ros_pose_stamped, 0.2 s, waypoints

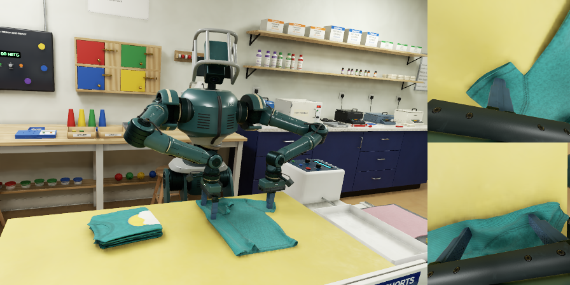R 324 -87 817, 0 0 -100, -100 3 0, 110. L 342 187 815, 1 1 -100, 11 -99 -1, 0. Base. Camera 1376 -528 1368, -90 37 -23, 37 93 8
right_pose: {position: {x: 0.3238, y: -0.0875, z: 0.8169}, orientation: {x: 0.697, y: -0.717, z: -0.002, w: 0.001}}
right_gripper: {position: 0.1100}
left_pose: {position: {x: 0.3417, y: 0.1873, z: 0.8146}, orientation: {x: -0.998, y: -0.056, z: -0.006, w: 0.003}}
left_gripper: {position: 0.0000}
base: {forward: 0.0000, left: 0.0000, turn_left: 0.000}

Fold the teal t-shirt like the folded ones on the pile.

right_pose: {position: {x: 0.3240, y: -0.0874, z: 0.8269}, orientation: {x: 0.694, y: -0.719, z: -0.006, w: 0.003}}
left_pose: {position: {x: 0.3417, y: 0.1873, z: 0.8246}, orientation: {x: -0.999, y: -0.053, z: -0.002, w: 0.003}}
base: {forward: 0.0000, left: -0.0001, turn_left: 0.000}
